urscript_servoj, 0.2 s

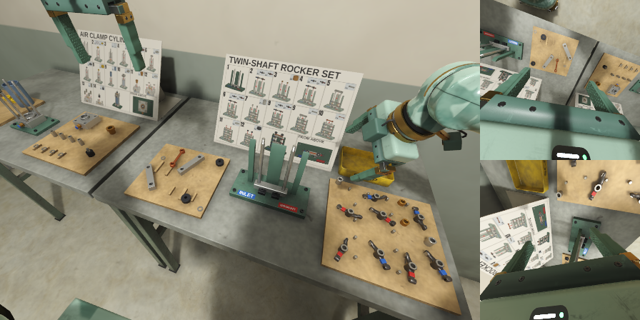R joints 92 43 -81 104 103 -86 -16, 543 -136 190, 33 29 -90, -91 -17 -38, 110. L joints 141 56 -112 91 164 -134 83, 455 356 376, 0 0 -100, 0 100 0, 110. Torso joints 336. Base. Camera 144 22 523, 66 19 -72, 27 -96 0
servoj([1.6022, 0.7466, -1.4143, 1.8236, 1.8059, -1.4927, -0.2772]) # right
rq_move(0) # right
servoj([2.4662, 0.9794, -1.9465, 1.5895, 2.8591, -2.3365, 1.4552]) # left
rq_move(0) # left
set_torso([0.336])
set_base([0.000, 0.000, 0.0000])

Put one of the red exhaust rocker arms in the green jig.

servoj([1.6058, 0.7781, -1.3961, 1.8273, 1.9723, -1.7150, -0.0107]) # right
servoj([2.4686, 0.9794, -1.9473, 1.5898, 2.8611, -2.3382, 1.4566]) # left
set_base([0.000, 0.000, 0.0001])
